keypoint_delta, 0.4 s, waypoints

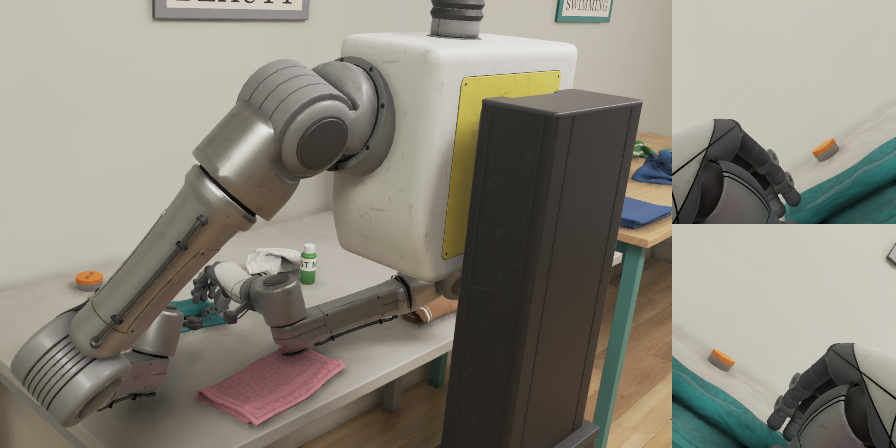R -222 634 1386, -46 76 46, -50 -65 58, 13, tips 16 36 134, 25 65 135, 6 65 135, -11 65 132. L -369 635 1275, -38 77 52, 50 64 -58, 12, tips 16 -36 134, 25 -65 135, 6 -64 135, -12 -65 131. Base. Camera 667, 2 31 95, 100 -7 0

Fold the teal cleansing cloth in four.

R508497492504505495495493506t500495500i500506500m500506500r500506500 L508498492505506495495493506t499505500i500495500m500494500r500494500
